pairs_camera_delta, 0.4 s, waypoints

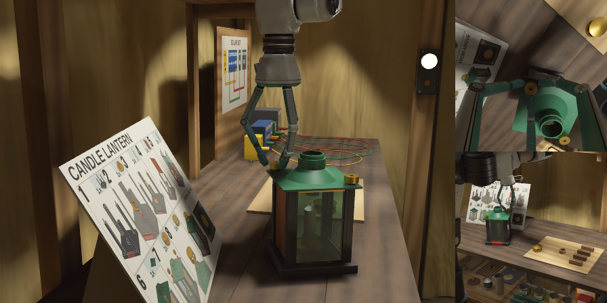R 95 17 911, 0 98 22, 99 3 -14, 30, tips 0 -21 199, 18 11 199, -19 11 199. Camera 402, 0 -98 -22

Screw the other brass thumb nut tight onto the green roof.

position x=+0 y=+2 z=-2 rotation rx=-0.3 ry=-50.4 rz=-11.2 grip=-9 thumb thumb_x=+0 thumb_y=+5 thumb_z=+0 index index_x=-4 index_y=-3 index_z=+0 middle middle_x=+4 middle_y=-2 middle_z=+0
